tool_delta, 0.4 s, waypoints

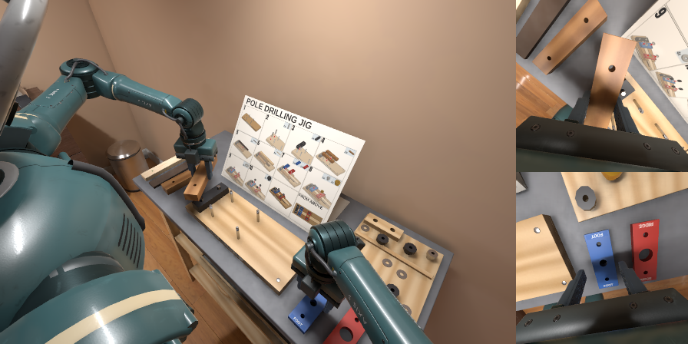R 112 564 229, 0 100 0, 70 0 -71, 59. L -187 508 574, -1 100 0, 99 1 -16, 40. Base. Camera 618, -2 66 75, 100 2 0

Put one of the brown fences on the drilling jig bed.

R500500500 L472573499500500444461 B500500500
